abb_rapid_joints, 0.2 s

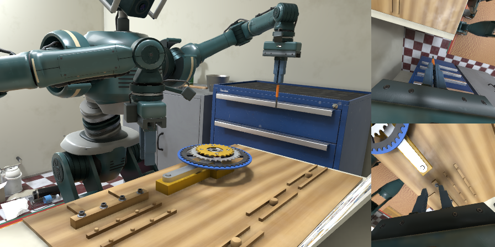R joints 86 56 -78 116 -88 99 -3, 407 -230 100, 0 1 -100, 89 -46 0, 28. L joints 144 62 -126 102 115 -98 125, 408 346 233, 0 0 -100, -100 -3 0, 4. Torso joints 322. Base. Camera 875 -647 321, -64 73 -23, 75 67 4
T_ROB_R: MoveAbsJ [86.2,56.3,-77.6,115.8,-87.9,98.8,-3.4], vmax, fine, tool0;
T_ROB_R: g_MoveTo 28.3;
T_ROB_L: MoveAbsJ [144.1,62.2,-126.4,101.9,115.2,-98.5,125.3], vmax, fine, tool0;
T_ROB_L: g_MoveTo 4.1;
Set_torso [321.8];
Set_base [0.0,0.0,0.0];

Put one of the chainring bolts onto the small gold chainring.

T_ROB_R: MoveAbsJ [81.1,59.9,-79.6,116.6,-92.8,94.0,-0.2], vmax, fine, tool0;
T_ROB_R: g_MoveTo 19.3;
T_ROB_L: g_MoveTo 0.3;
Set_base [-0.1,-0.1,0.0];
